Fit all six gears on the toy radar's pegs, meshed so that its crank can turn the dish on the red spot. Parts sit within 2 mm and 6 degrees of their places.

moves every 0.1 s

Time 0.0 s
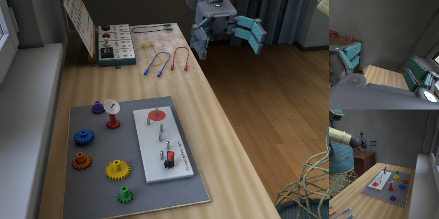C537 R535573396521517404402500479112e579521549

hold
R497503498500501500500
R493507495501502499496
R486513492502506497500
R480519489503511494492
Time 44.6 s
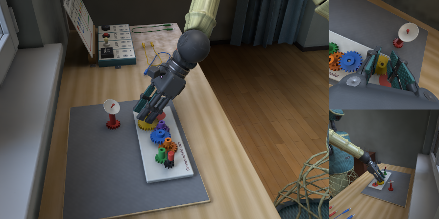C537 R485638426442579479466500594025e558519524

hold
R501497499
R504493500
R506488502
R505485502500501500500
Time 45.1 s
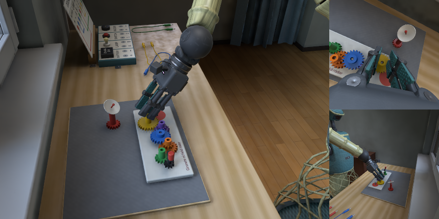C537 R487635426442579479466500594024e561517525

R502485501500504500503
R497488500501509500500
R492491499501513500512
R489493498500516500500
R487494499500518500511
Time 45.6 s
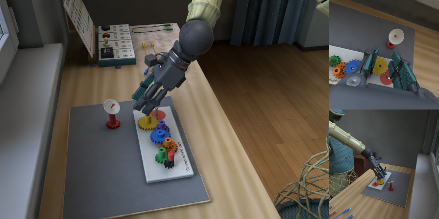C537 R483629426439579492488500599040e561512519

R486495499500518500500
R486496498500518500512
R486497498500519501500
R486498498501518501507
R486498498501518500500
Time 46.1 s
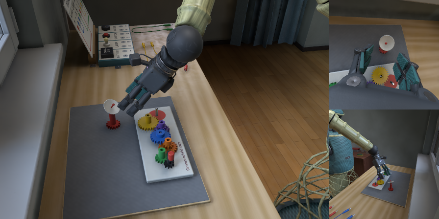C537 R475627425440579514522500597064e556510505

R485498499500518500500
R485499499500518501500
R486500499500517501500
R487502499500514500500
R489502500500511500500
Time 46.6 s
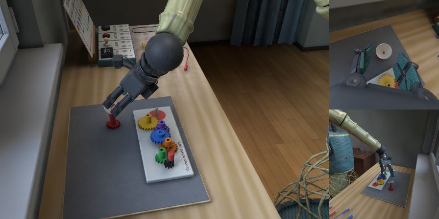C537 R467628425447579531551500586064e550512492

R492503501500507500500
R495504501501504500500
hold
hold
hold
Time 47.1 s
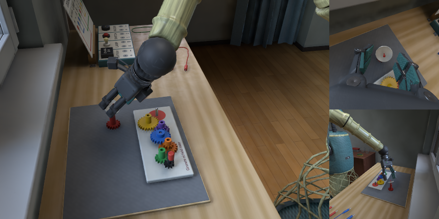C537 R466629425449579535556500583064e548514488

hold
R498503501
R496506503
R493510505499500500500
R492512505
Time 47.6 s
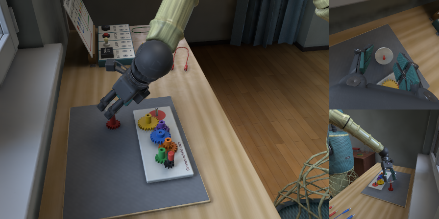C537 R463632427449579534556500583064e547515489

R493511504
R496507503
R498502501
hold
hold
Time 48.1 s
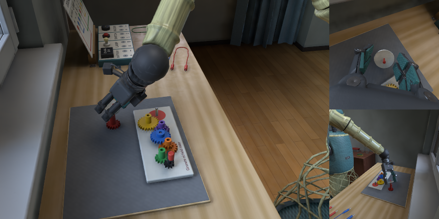C537 R462635428449579534556500583064e545518489

R501500500500500500481
hold
hold
hold
R500499499
R500494500
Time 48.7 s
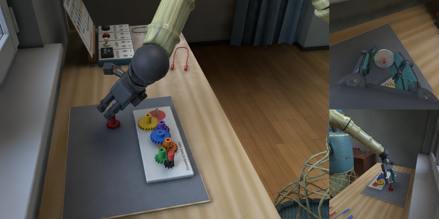C537 R462635428449579534556500583047e545518489

R503488501500498500500
R512481503500494501500
R522477506500490501500
R530478508500486500500
R533481509500484499500
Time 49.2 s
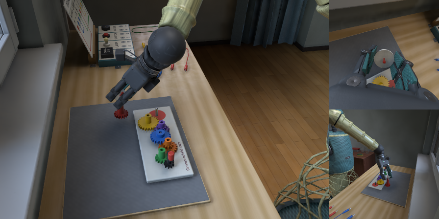C537 R470625430444579526543501590047e554510499

R534486509500484499500
R534490509500484500500
R533493509500484500500
R531496508500485499500
R526502507500488499500
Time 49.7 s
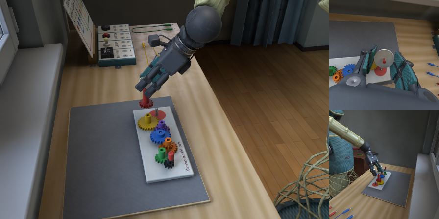C537 R489619435439579508513501599047e569506519

R519507505500491500500
R511508502500494500500
R505508501
hold
R500502500500500499500
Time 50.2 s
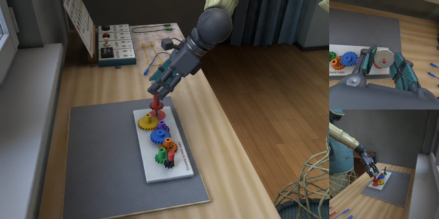C537 R495623437438579502504501600047e570508525

hold
hold
hold
R500500499
R500501500501500500500
R500503500
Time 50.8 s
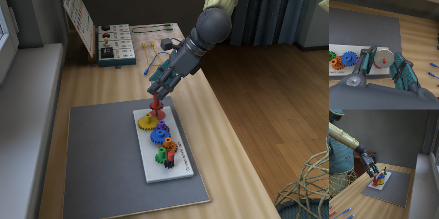C537 R495623437439579502504500600047e570508525

R500505499
R500506500
R501505500
R501505500
R500505500
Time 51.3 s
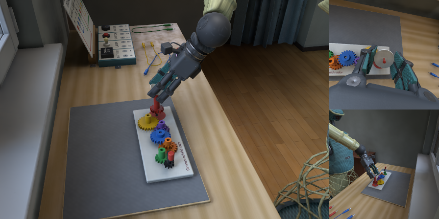C537 R495626437439579502504500600047e568509524

R500505500
R500505500
R500505499
R500505499
R500505500
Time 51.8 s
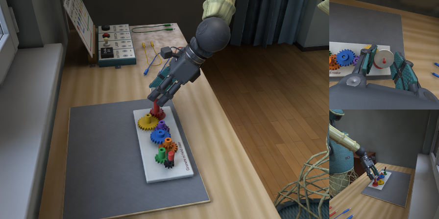C537 R494629437439579502504500600047e566510524

R501505500
R501505500
R500504500
R500502500
R500502500
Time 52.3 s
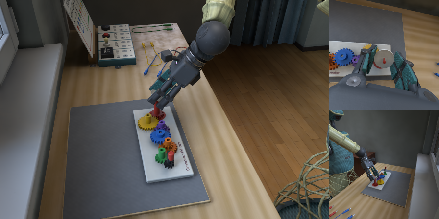C537 R495631437438579502504500600047e565512524

hold
R500501500500500499497
hold
hold
R500501500500500500509
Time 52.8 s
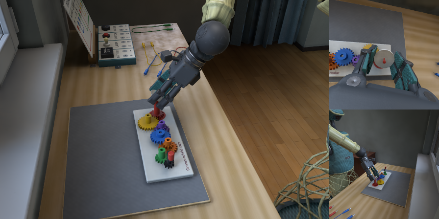C537 R495632437439579502504500600047e565512524

hold
hold
R500499500
R501498500
R504494499
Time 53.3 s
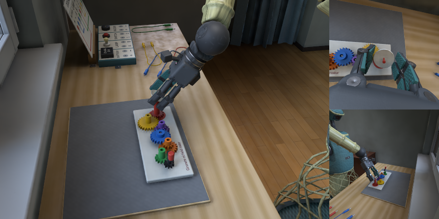C537 R495632437439579502504500600056e565512524

R509488499
R519477499
R527469499500500500531
R533465499
R534466498500500500540
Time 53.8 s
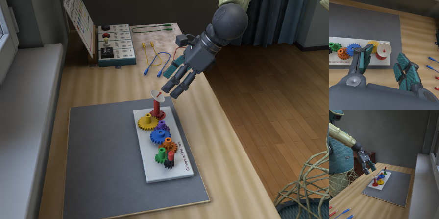C537 R506619437439579502503500600076e577504527

R530471498500500500536
R525476499
R518483499
R510490499
R504496499
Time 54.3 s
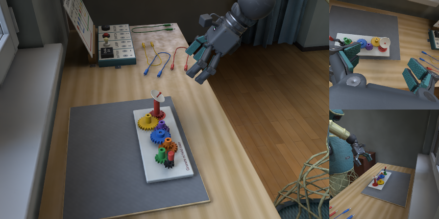C537 R518607436438579502503500600112e589497531

hold
R500500500
hold
hold
hold
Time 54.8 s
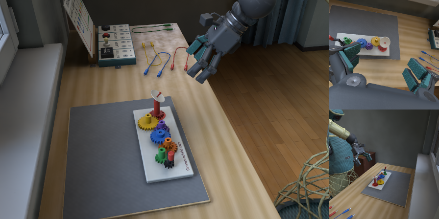C537 R519607436439579502503500600112e590497531

hold
hold
hold
hold
hold
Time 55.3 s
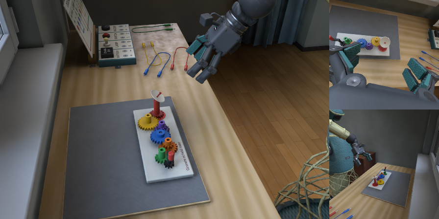C537 R519607436439579502503500600112e590497531

done
